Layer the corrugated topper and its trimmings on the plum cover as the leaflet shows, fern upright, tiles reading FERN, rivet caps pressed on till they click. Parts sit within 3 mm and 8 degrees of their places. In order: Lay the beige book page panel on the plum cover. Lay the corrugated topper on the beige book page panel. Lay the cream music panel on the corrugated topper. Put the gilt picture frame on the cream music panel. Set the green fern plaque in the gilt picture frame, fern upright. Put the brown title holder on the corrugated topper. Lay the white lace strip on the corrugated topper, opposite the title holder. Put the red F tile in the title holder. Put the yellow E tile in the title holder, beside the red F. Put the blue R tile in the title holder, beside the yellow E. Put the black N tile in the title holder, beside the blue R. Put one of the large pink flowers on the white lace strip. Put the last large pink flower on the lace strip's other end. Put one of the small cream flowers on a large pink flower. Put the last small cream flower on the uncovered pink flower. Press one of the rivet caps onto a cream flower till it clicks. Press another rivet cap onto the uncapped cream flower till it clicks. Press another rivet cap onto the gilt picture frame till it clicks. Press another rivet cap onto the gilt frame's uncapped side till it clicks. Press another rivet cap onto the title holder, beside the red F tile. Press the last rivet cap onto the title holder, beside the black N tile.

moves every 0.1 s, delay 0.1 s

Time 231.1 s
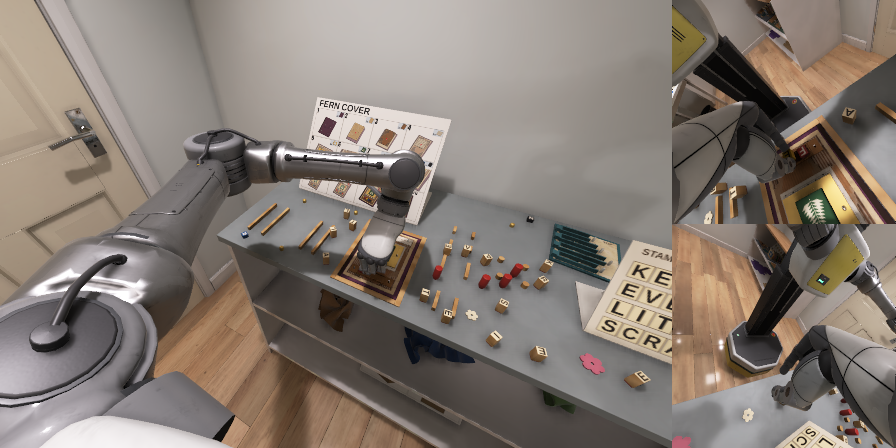C541 R645593277500600500404500471010t516532634i516570635m507547581r489544571e651539205 L519620352508598516545482587003t516463634i517435636m507451568r489454560e444558361 E528541

hold
hold
L498499500
L497499500
hold
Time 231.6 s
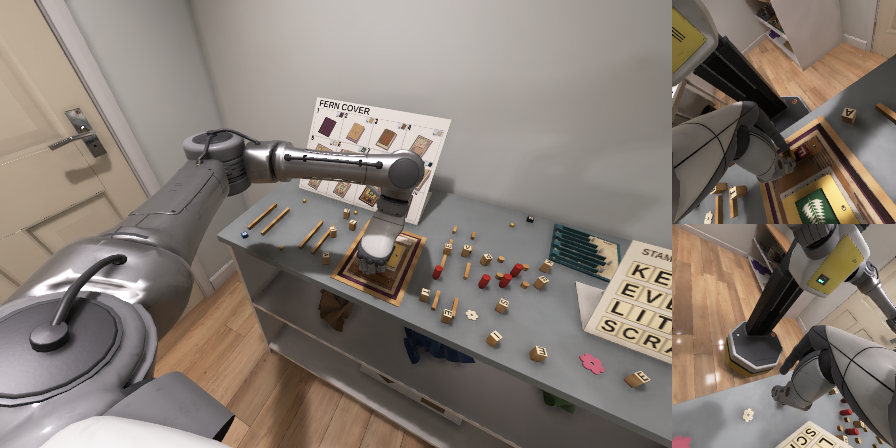C541 R645593277500600500404500471010t516532634i516570635m507547581r489544571e651539205 L518620352508598516545482587003t516463634i517435636m507451568r489454560e444558361 E528541

hold
hold
L498504501498499500500
L497508502497499500500
L497508501
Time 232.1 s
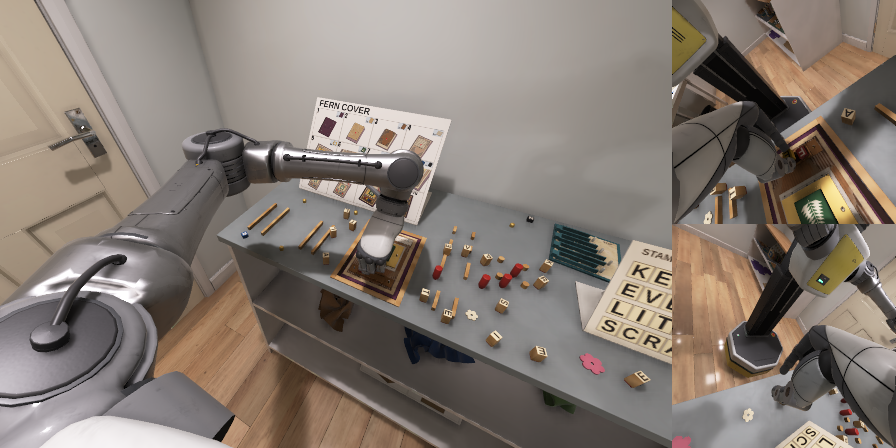C541 R645593277500600500404500471010t516532634i516570635m507547581r489544571e651539205 L518620352507599515545483588003t516463634i517435636m507451568r489454560e444559361 E528541

L498505500
L499503500
L499503500
L499502499
